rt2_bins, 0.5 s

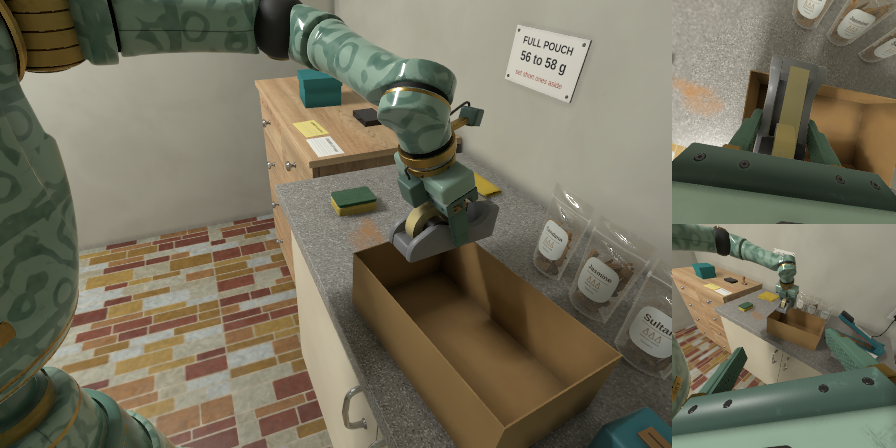R 379 -76 1239, 26 91 -32, 93 -15 34, 110. L 542 415 1043, 23 29 -93, 77 -64 -1, 58. Camera 600 -74 1375, -35 74 -58, 90 43 -1

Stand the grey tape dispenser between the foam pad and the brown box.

0 128 128 128 128 128 128 0 66 188 114 127 128 117 145
